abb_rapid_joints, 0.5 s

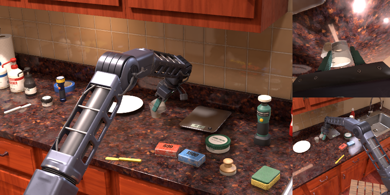R joints -46 52 3 61 29 68 82, 690 684 87, -34 34 -87, -71 -71 0, 53. Camera 239 -1121 947, 20 89 -40, 97 -24 -5
MoveAbsJ [-46.0,52.0,3.3,60.9,28.7,68.3,81.9], vmax, fine, tool0;
g_MoveTo 52.6;

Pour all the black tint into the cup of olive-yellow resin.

MoveAbsJ [-51.4,60.4,-3.5,42.6,19.7,76.5,90.1], vmax, fine, tool0;
g_MoveTo 51.0;
